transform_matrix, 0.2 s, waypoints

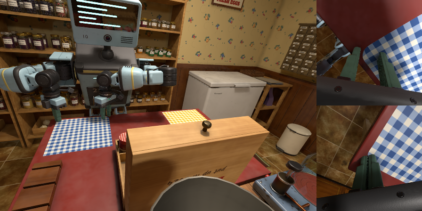R 346 -257 13, 3 3 -100, 71 71 4, 1. L 350 -30 13, 2 -4 -100, 72 -70 4, 31. Base. Camera 1106 -41 468, -83 34 -45, 33 94 11
right matrix: -0.707 0.707 0.032 0.346 0.707 0.706 0.029 -0.257 -0.002 0.043 -0.999 0.013; gripper: 0.001
left matrix: 0.698 0.716 0.021 0.350 0.716 -0.697 -0.036 -0.030 -0.011 0.040 -0.999 0.013; gripper: 0.031
base: 0.000 0.000 0.000

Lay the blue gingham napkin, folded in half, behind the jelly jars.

right matrix: -0.707 0.707 0.030 0.346 0.708 0.706 0.029 -0.256 -0.001 0.042 -0.999 0.011; gripper: 0.000
left matrix: 0.698 0.715 0.022 0.350 0.716 -0.697 -0.036 -0.029 -0.011 0.041 -0.999 0.010; gripper: 0.000
